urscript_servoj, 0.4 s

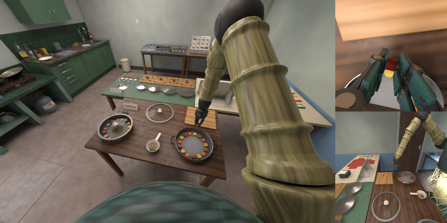R joints 125 -1 -8 105 20 -22 19, 717 -283 100, 0 0 -100, -66 -75 0, 20. Torso joints 750. Camera 132 -4 803, 72 -3 -69, -4 -100 0
servoj([2.1780, -0.0248, -0.1409, 1.8253, 0.3503, -0.3782, 0.3354])
rq_move(210)
set_torso([0.750])

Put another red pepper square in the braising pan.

servoj([2.1822, 0.0149, -0.1163, 1.9818, 0.3786, -0.2271, 0.3387])
rq_move(216)
